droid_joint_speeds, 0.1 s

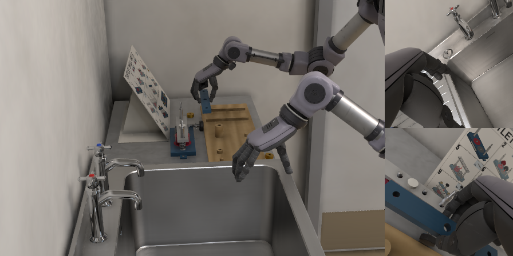R joints 24 26 78 28 -65 -5, 600 -462 137, 2 0 -100, 100 0 2, 26, tips 15 26 124, 22 67 126, 5 67 125, -12 43 56, -28 40 51. L joints 17 40 115 37 -89 16, 520 425 293, 0 0 -100, -100 0 0, 96, tips 15 12 123, 26 -105 124, 5 -106 125, -16 -106 122, -40 -102 103. Torso joints 588. Base. Camera 715 1608 923, -3 -92 -40, -100 4 -3

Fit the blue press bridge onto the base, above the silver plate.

[0.48, -0.43, -0.30, -0.47, -0.16, 0.00, 0.89, 0.000, 0.000, 0.000, 0.000, 0.000, 0.000, 0.000, 0.000, 0.000, 0.000, 0.000, 0.000, 0.000, 0.000, 0.000, -0.02, 0.00, 0.01, 0.00, 0.00, 0.01, 0.00, 0.000, 0.000, 0.000, 0.000, 0.000, 0.000, 0.000, 0.000, 0.000, 0.000, 0.000, 0.000, 0.000, 0.000, 0.000, 0.000, 0.000, 0.000, 0.00]
